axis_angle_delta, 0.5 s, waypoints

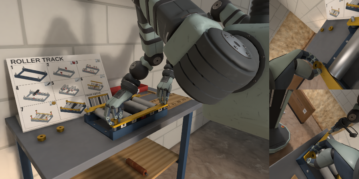R 414 -161 72, -1 0 -100, -18 98 0, 18, tips 13 24 104, 20 54 105, 6 56 105, -8 34 50. L 418 139 72, -1 1 -100, -11 -99 -1, 18, tips 12 -24 104, 20 -56 105, 4 -54 104, -8 -34 49. Base. Camera -49 521 375, 67 -69 -29, -71 -70 2

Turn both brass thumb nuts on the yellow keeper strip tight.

right position: 0.1 0.0 0.0; rotation: -0.01 0.00 -1.00 65.9; gripper: 0.3; thumb: 0.1 1.6 -0.5; index: -0.1 -0.9 -0.3; middle: -0.1 -1.1 -0.4; ring: 0.0 0.1 -0.3
left position: 0.1 0.0 0.0; rotation: -0.01 0.01 -1.00 62.6; gripper: 0.4; thumb: 0.3 -1.8 -0.6; index: -0.2 1.0 -0.3; middle: 0.1 0.7 -0.3; ring: 0.0 -0.1 -0.2
base: 0.0 0.0 0.0
